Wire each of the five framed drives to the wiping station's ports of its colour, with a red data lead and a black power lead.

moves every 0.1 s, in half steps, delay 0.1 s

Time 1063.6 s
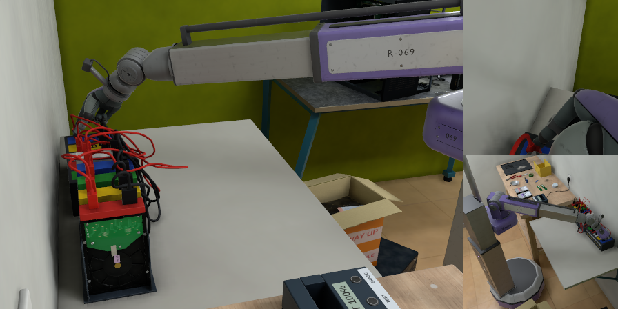C526 R413630539448580470469515594000t516541623i517558622m506533571r493529563l483531556e475584522

hold
hold
R500506500t503533482i504472488
R500502500
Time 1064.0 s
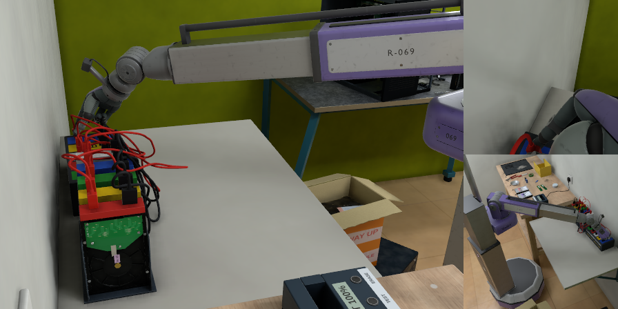C526 R413630539449580469467515593000t517541623i517558622m506533571r493529563l483531556e474584522

R499500498500500500500t503532483i504474489
R499498498499498503500
R499498498
R499498498498500505500
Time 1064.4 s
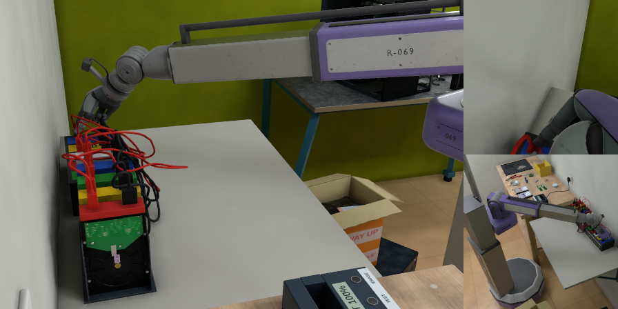C526 R413630539449580469466515593000t516540623i517558621m506533571r492529563l483531556e474583522

R499500498t503531484i504475490
R497500499498500505500
hold
hold
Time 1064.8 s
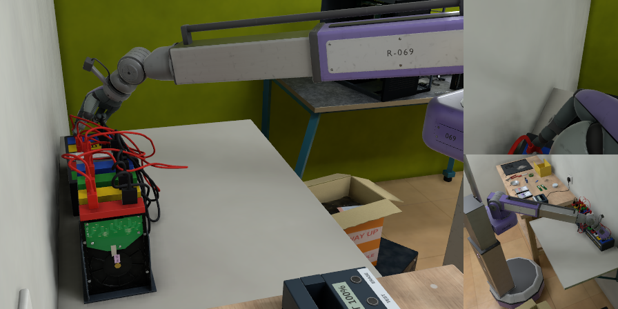C526 R413630539447578468466515593000t515540623i518558622m506533571r492529563l483531556e475584523

hold
R499502498500502500500t503530485i503477490
R499502498501504502500t503528486i502478491
R499504498501506502500t503528487i503479492
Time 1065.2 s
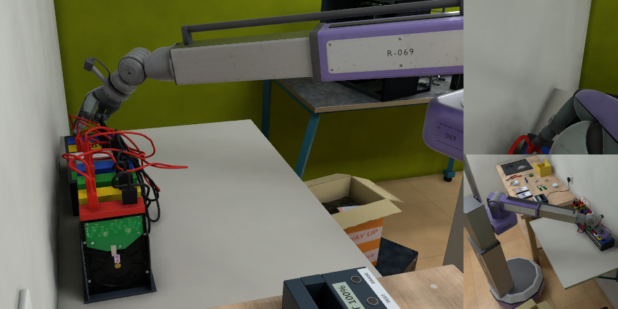C526 R413630539447578468466515593000t515540623i517558622m506533571r492529563l483531556e475584523

Rt503527487
R499504498499504503500i503479492
R499506498t503526488
R500506500499500503500
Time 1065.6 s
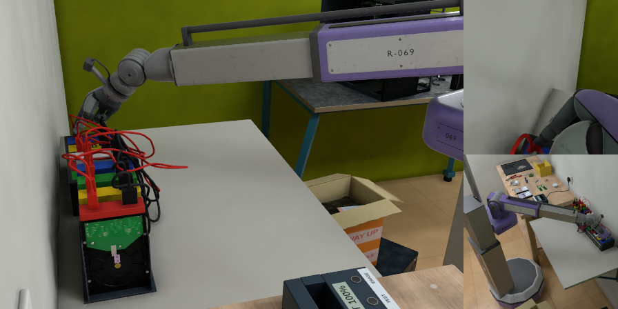C526 R413630539445578469468515594000t515541623i516559622m506533571r492529563l483531556e475585522

R500508500499498503500i504480493
hold
R499508498t502525488
hold
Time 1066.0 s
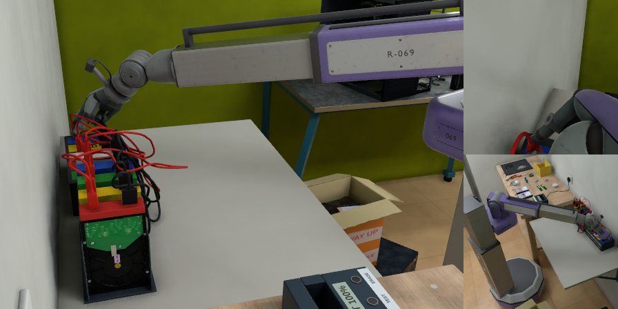C526 R413630539444577468467515593000t516541623i526557622m506533571r493529563l483531555e476585522

R498506501i491484494
hold
hold
Ri501481493
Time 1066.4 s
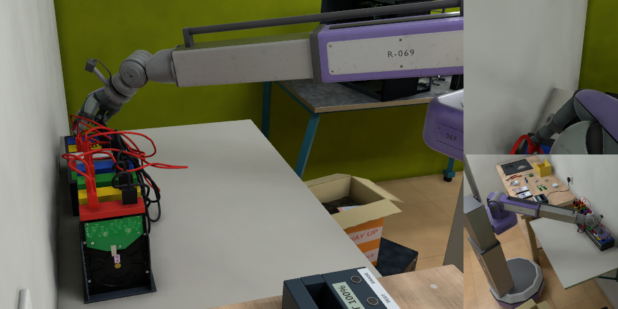C526 R413630539444576468467515593000t513541623i519558622m506533571r493529563l483531556e476585522

hold
R500506500500502500500
R498502501502506499500
R496500500501508497500
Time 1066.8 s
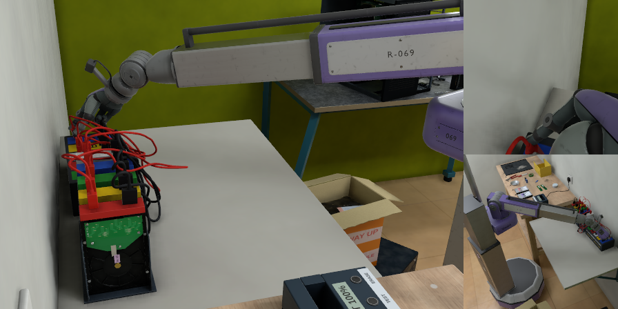C526 R413630539444577468468515593000t515540624i527555621m506533571r493529563l483531555e476585522

R496500500500508496500i492485494
R496498500500508496500
R495498498500508496500
R495500498i498481492
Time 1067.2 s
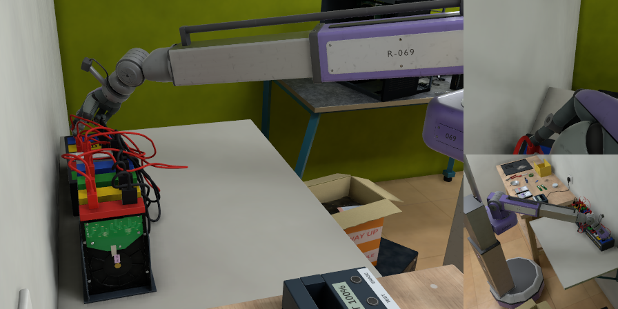C526 R412630539445578471472516595000t513540623i521557622m506533571r492529563l483531556e474584521

R496502497501504497500
hold
Ri493484494
R496502497
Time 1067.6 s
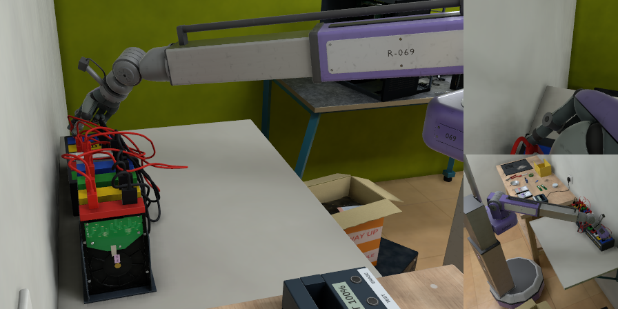C526 R412630539446579472475517595000t513543622i528553621m506533571r492529563l482531557e473584520

R497502495
Rt511522491i498484493l501500501
R498502496
hold
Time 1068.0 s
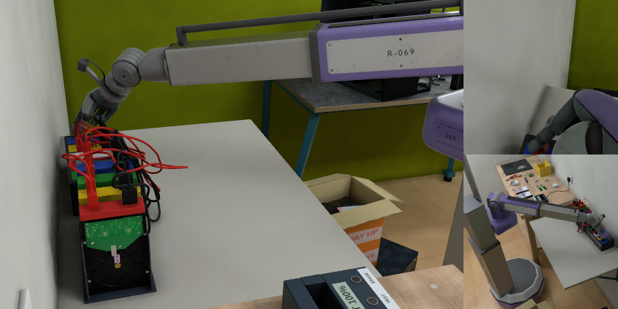C526 R412630540446579472475516595000t504545621i520553620m505533571r492529563l482531556e473584520

hold
hold
hold
R498498496t515523492i502487495
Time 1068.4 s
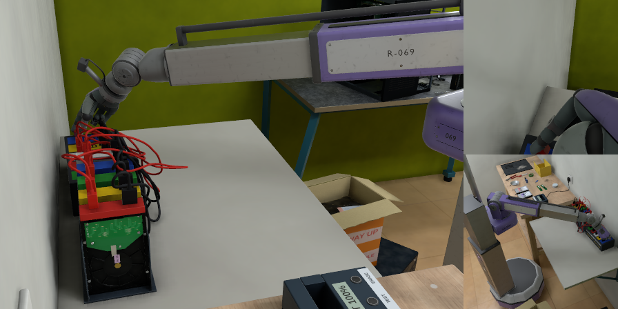C526 R412630540445579472475516595000t502543621i518552620m505533571r492529563l482531556e473584520

R498496496t514522492i501488495
R497492495t513521493i500489496
R497490495t512520493
R497488495t514521493
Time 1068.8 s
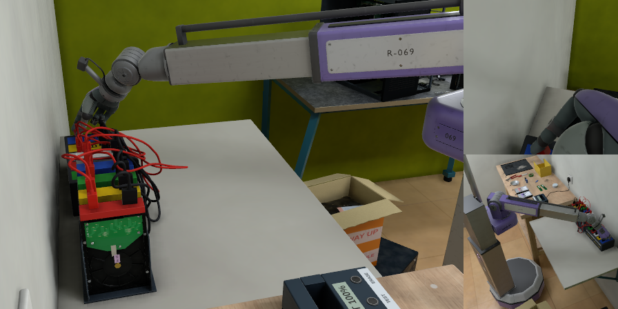C526 R412630540446579472475516595000t503542622i517552620m505534571r492529563l482531557e473583520

R500486496l501500500
R500488496t513521493
R501492497
hold
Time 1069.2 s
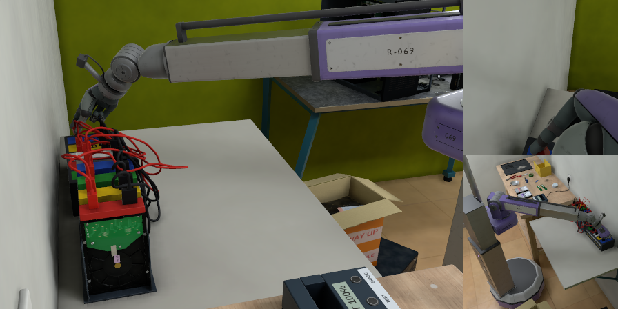C526 R412628539445579472475516595000t504541622i518552620m505534571r492529563l482531557e473582520

hold
hold
R508472503505502502500
R519444507508506503500
R535424514513508505500t512519494i501492497
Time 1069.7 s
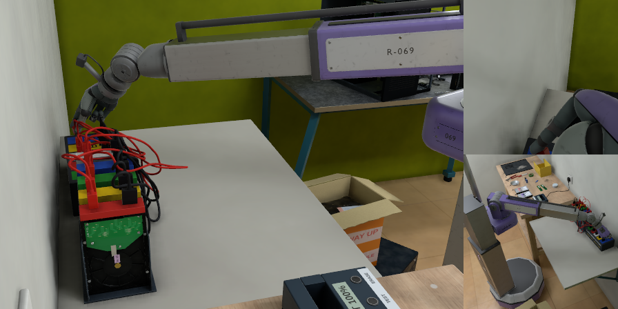C526 R411628539445579473475516596000t504541623i518552620m505534571r492529563l482531557e473581519

R551420520518510505500t512515496i500496498l501500501
R571430524522512505500t512514497i500497499m502499501r499501501l501500502
R586444524525514506500t511515496i501494498
R600470524528514507500t508517494i501491497
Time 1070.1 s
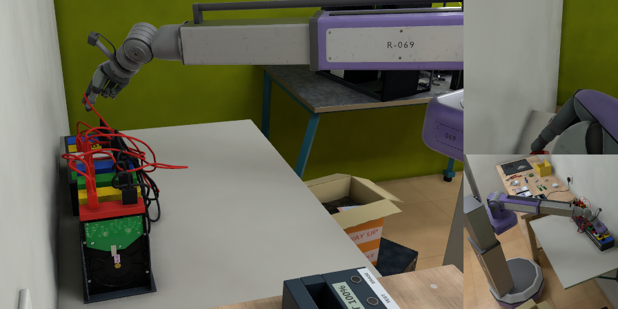C526 R419614543442580484480506598000t506540623i517555621m505534571r492529563l482531557e482571516

R605492521528514507500t505519494i501487496m501499499r500500499l501500500
R606516519528514509500t505520493
R602536514528514509500t506521492i503486495
R592560508528516507500t506523491m501499498
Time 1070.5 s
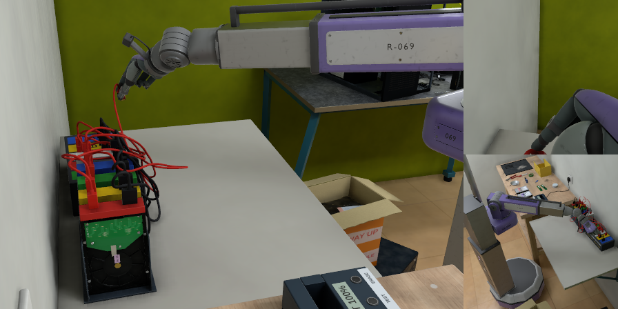C526 R440609548437578506491485598000t508539624i517554621m506534572r492529564l482531558e501573511

R579576503527516505500l501500500
R567590497527514505500t505521492r500500499
R555596494522512505500
R544602495518510505500
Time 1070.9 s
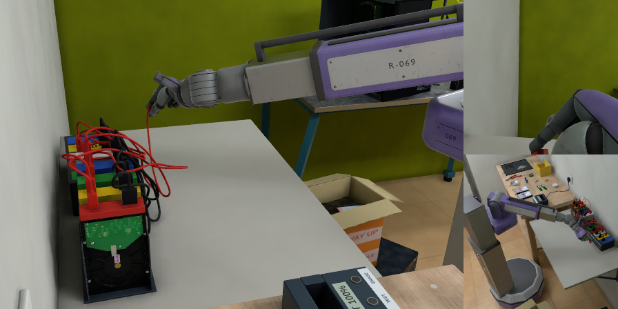C526 R456622550435572526502467594000t507541623i519554621m506534572r492529564l482531557e514591505

R534600497513508505500
R525590502
R517574503504502498500
R511558504t506518494i499491497
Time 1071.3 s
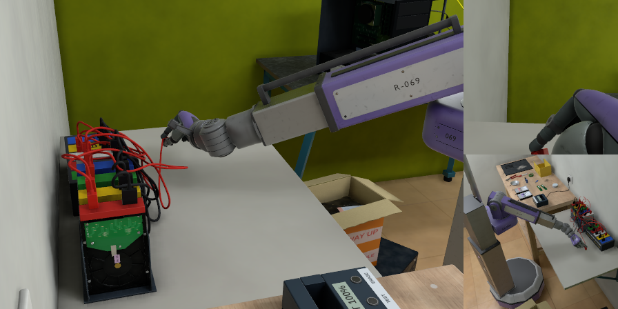C526 R464642550435566536507458590000t506541623i519553621m506534572r492529564l483531557e519611501

R505544502t506514496i499494498
R502526499498500501500t506513496i499495498m501499501r499500500l501500502
Rm501499502r499500501l501500503
Rm501499503r499500502
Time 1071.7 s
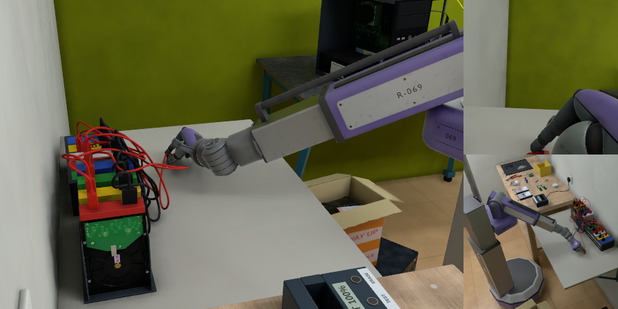C526 R465651550435567537507457590000t506540624i518554621m506534572r492529564l483531557e519619502

Rt505514496i501491498
Rt504515495i501490497m501499501r500500499
Rt502508498i500495499r500500499l501500500
Rt500500499i500501500m500500499l500500499
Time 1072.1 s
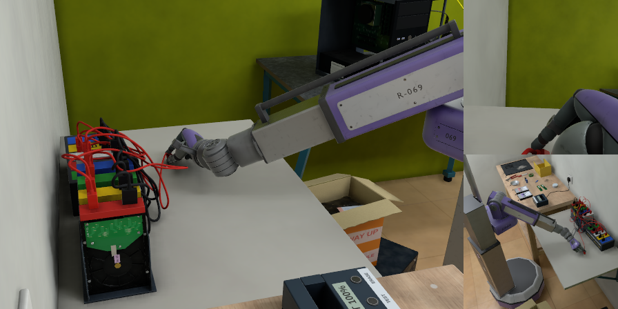C526 R465651550435567537507457590000t507541623i517556621m506534572r492529566l482530559e519620502

Rt500499500m500499500
Ri500501500m501500500
Rt500499500i499501500m501500500
Rt500498500i499501500
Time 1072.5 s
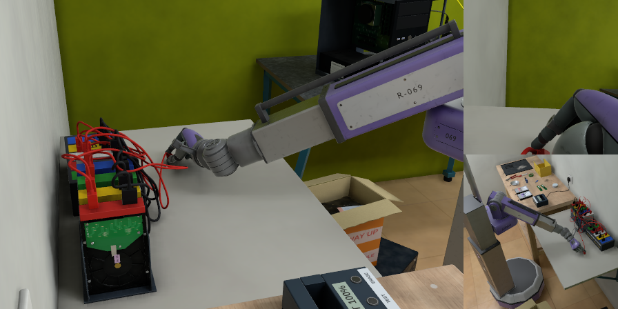C526 R465651550435567537507457590000t507540623i517558621m505534572r492529566l482530559e519619502

Rt500494500i499505501m500500501r500500501l500500501
Rt504488499i499511501m500501503r500501506l500501504
Rt507486499i499513501m501500508r499501507l500501505
Rt508487498i499507500m501501506
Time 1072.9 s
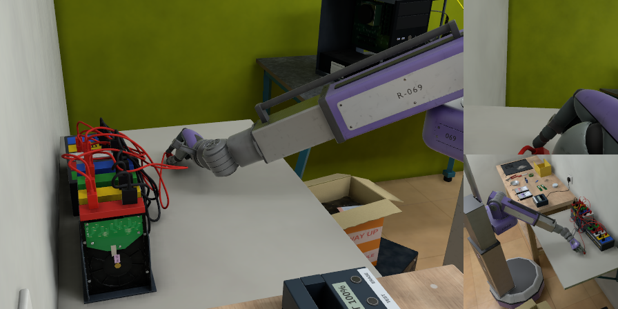C526 R465651550435567537507458590000t508538623i516561622m506534572r492529566l482530559e519620502

Rt506492499i499501500m500500508r499501506l500501506
Rt503498500i500497500m500501506r500501505l500501506
Rt499504501i500497500m500501506r500501504l500501506
Rt498505501i500497500r500501502
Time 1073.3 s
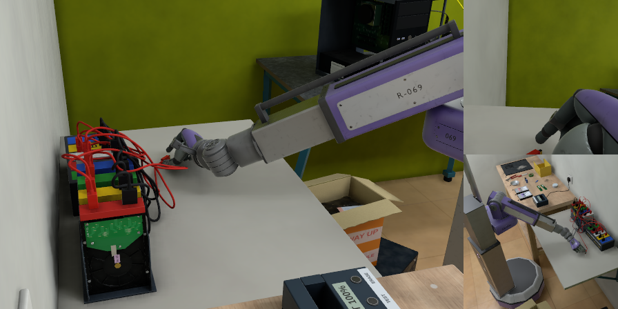C526 R465651550435567537507458590012t517525621i515569623m506535582r491531576l482532567e519620502

Rt498505501i500497500m500501503
Rt499503500
hold
hold
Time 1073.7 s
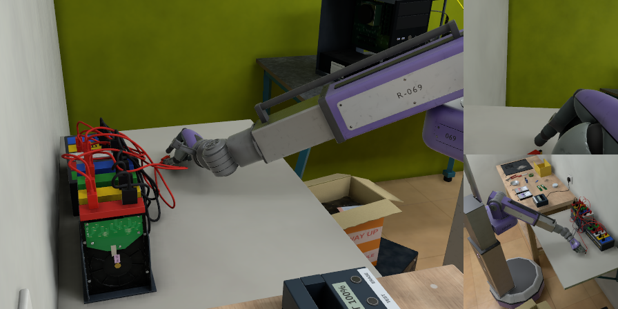C526 R465651550435567537507458590006t515530622i515565623m506536586r491532578l482532570e519619502

hold
R503498501
R504496500
R507496501
R512496501
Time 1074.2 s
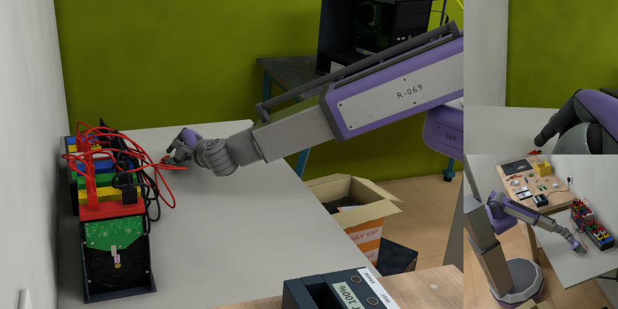C526 R465651550435567537507458590005t515531622i515565623m506536587r491532578l482532570e520619502

R516496501
R521494501
R523494502
R525492502
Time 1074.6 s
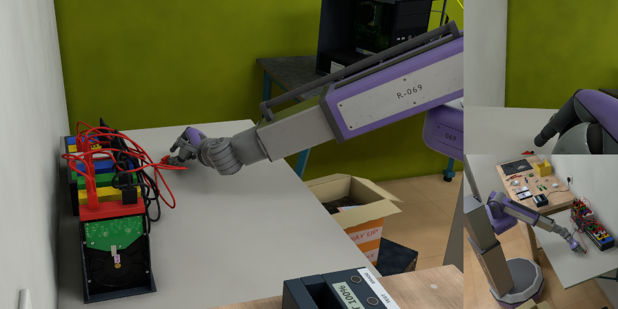C526 R468650550435567537507458590005t515531622i515565623m506536587r491532578l482532570e522619502

R529488500
R532478498
R533466495
R527452492
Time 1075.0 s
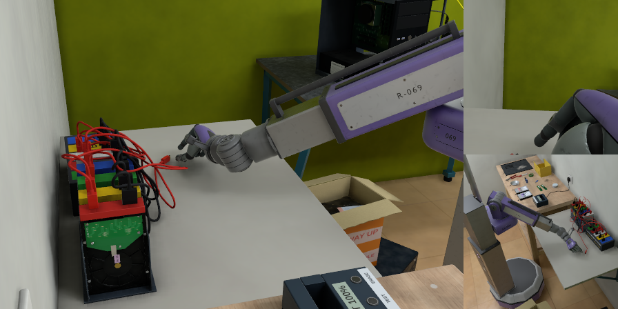C526 R473648550435567537507458590005t515531622i515565623m506536587r491532578l482532570e528616502

R520442486
R514450487
hold
R501492497
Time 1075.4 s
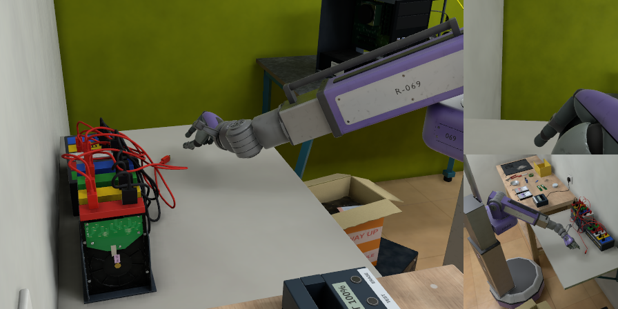C526 R477639549435567536507458590005t515531622i515565623m506536587r491532578l482532570e532607500

hold
hold
hold
B500498500
B499497500
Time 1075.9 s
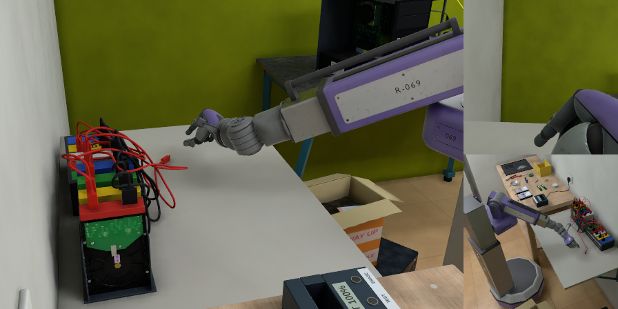C526 R478637548435567537507458590005t515531622i515565623m506536587r491532578l482532570e533607499

hold
B503493500
B510482500
B517468500
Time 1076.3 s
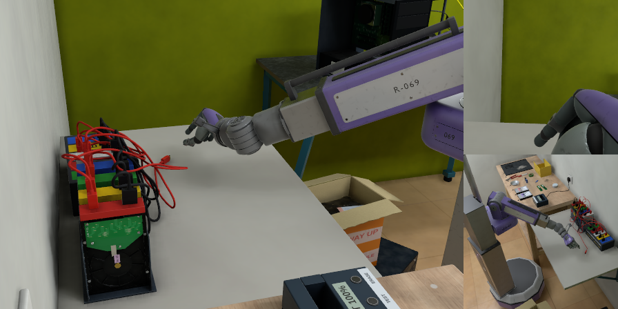C526 R477637549435567537508458590005t515531622i515565623m506536587r491532578l482532570e532607500

B523457500
B525452500
B524454501
B521461501
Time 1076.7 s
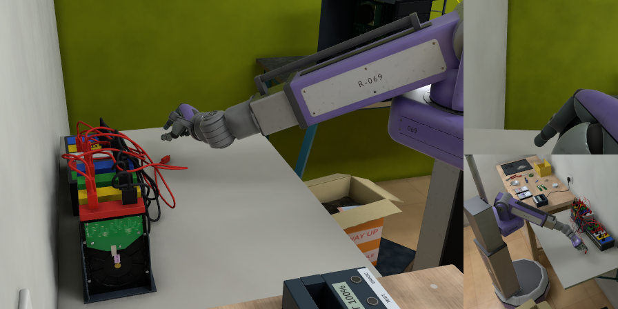C526 R460638558435567537507458590005t515531622i515565623m506536587r491532578l482532570e515607509

B515473500
B507487500
hold
hold
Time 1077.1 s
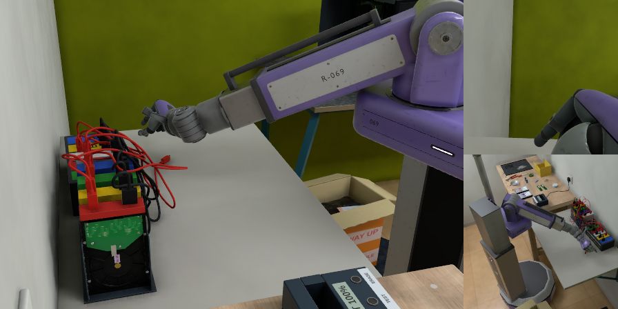C526 R448638564435567536507458590005t515531622i515565623m506536587r491532578l482532570e503607515

hold
hold
hold
hold
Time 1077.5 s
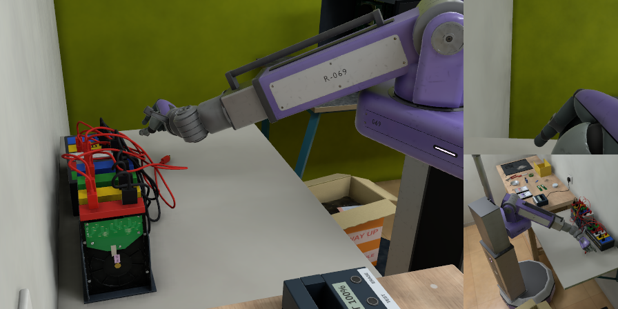C526 R449637564435567536507458590005t515531622i515565623m506536587r491532578l482532570e503607515

R505496491507492477500i500499500
R508496483513482452500
R507494477517476437500t501511496i502488497m500500498r500499498l501500500
R505494478516476435500t500501500i500499500m500501500r500499500l501500501
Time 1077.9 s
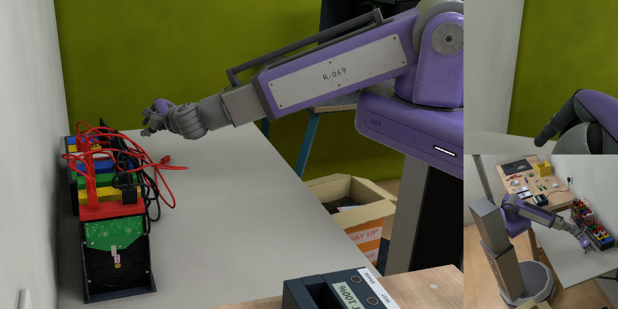C526 R449638562444574536496454589004t515531622i515564623m506536587r491532578l482532570e504604514

R505496478516476435500t500503499i500497499m500501500
R506496480516476435500t501514494i502485495m500499498r500499497l501500499
R507500477518476434500t500498501i500502500m500500501r500500499l500500501
R507500477516476435500t500496503i499508502m500500501
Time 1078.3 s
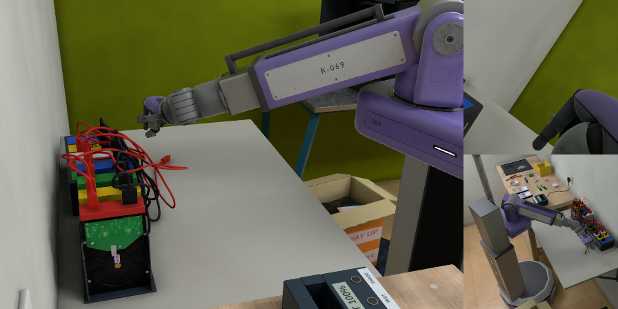C526 R451638558474589538462454580000t516538620i517556621m506537586r491531578l482532570e501596513

R507504477516476435500t499495502i499505501
R505506478516476435500t502517493i503481494m500499498r500500497l501500499
R505510478516476435500t505534481i507463483m500498496r500499496l502499497
R506514475516476435500t506534478i508464479m500498496r500499496l502499496
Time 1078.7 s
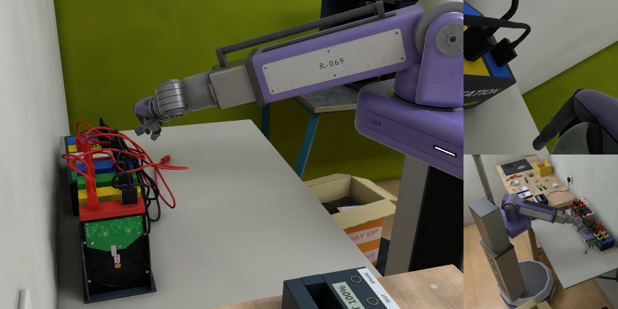C526 R454638554507588546433470568000t515539620i517556621m506536586r491531578l482532570e495593509

R509520476516476435500t499491503i498511503m500500501r500500502l500501502
R509530476516478440500i498512503l500501502
R508538483510484456500t500491503i499512503
R506540489505492478500l500501502
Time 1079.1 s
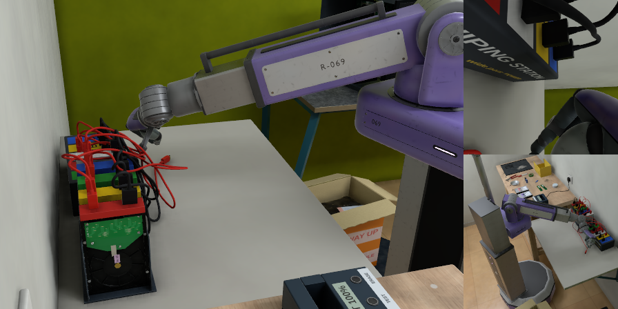C526 R456642550535573558416497554000t515538621i517557621m506536586r491531578l482531569e487595504

R505526496501498493500i500502500
R502510499
hold
Rt500501500i500499500
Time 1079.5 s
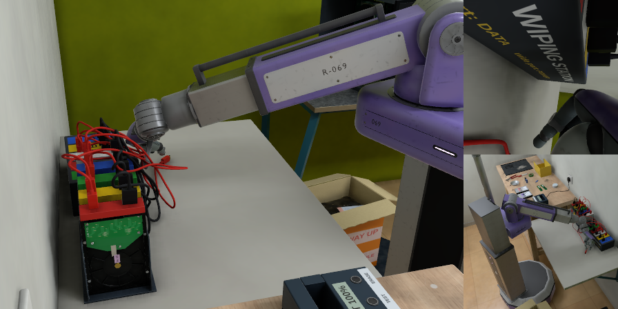C526 R457647548540568562414505551002t515533622i516563622m506536586r491531579l482532570e485600503

hold
hold
hold
hold
R510500498
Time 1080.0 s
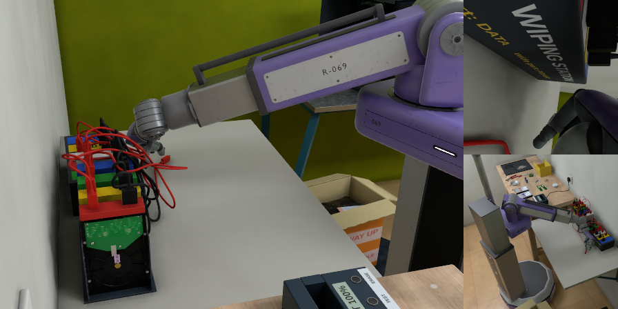C526 R457647548540568561414505551000t515534622i516562622m506536586r491531579l482532570e485600503

R519502498
R525502497
R525502497
R524504495500498500500
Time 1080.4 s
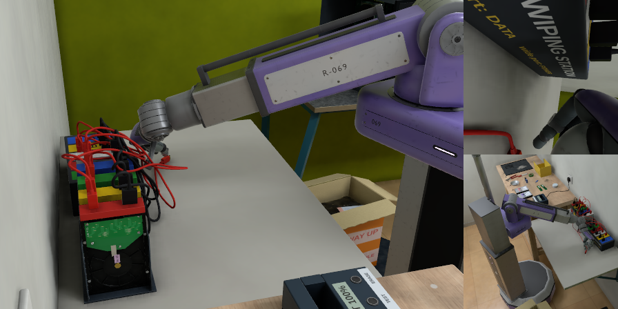C526 R460648548540568561414505551000t515534622i516562622m506536586r491531579l482532570e488600502

R522504496
R514506498
R506508499
R501508502
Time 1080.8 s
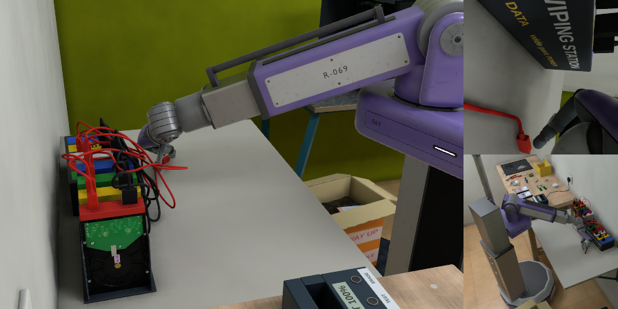C526 R464649547539568562413505550000t515534622i516562622m506536586r491531579l482532570e492601502

R500506500
R496504502
R493500503
R492500506
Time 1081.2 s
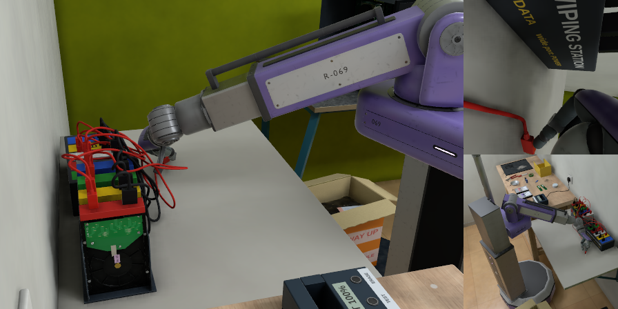C526 R464650547539568562414505550000t515534622i516562622m506536586r491531579l482532570e492602502

R492500506
R490502507
R488502508
R490504507i499500500
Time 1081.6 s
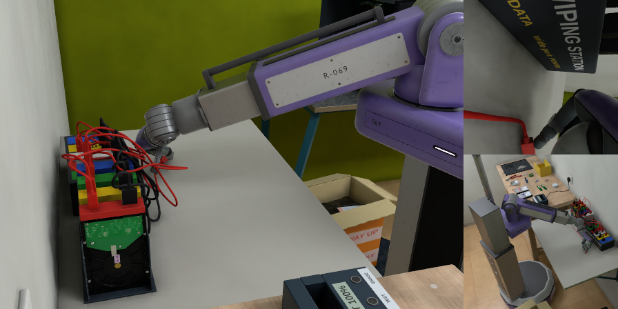C526 R462650548539568562414505550000t515534622i516561622m506536586r491531579l482532570e490602503

R489506505
R491506504
R491508504
hold
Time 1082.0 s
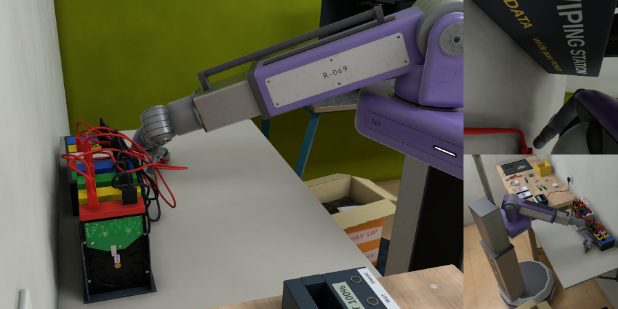C526 R460651550539568562414505550000t515534622i516562622m506536586r491531579l482532570e488603504

hold
hold
hold
R502492499
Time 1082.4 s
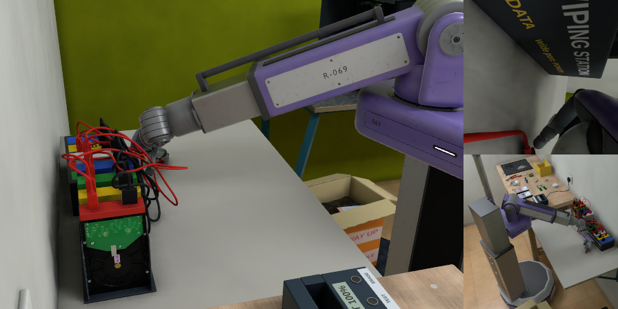C526 R459652550539568562414505550000t515534622i516562622m506536586r491531579l482532570e487604504

R504486498
R507482497
R513480494
R518484491
